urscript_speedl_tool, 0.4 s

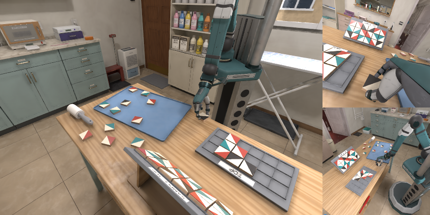R 209 490 621, 22 92 -33, -83 0 -56, 27, tips 15 18 124, 15 75 125, 6 44 67. Base. Camera 554, 0 58 82, 100 1 0

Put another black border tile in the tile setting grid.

speedl(in_tool([0.180, -0.018, 0.080, 0.15, 0.00, -0.33]), a=5)
rq_move(224)
set_thumb([-0.001, -0.018, 0.004])
set_index([-0.002, 0.017, 0.004])
set_middle([0.000, 0.001, -0.006])
set_base([0.000, 0.000, 0.000])
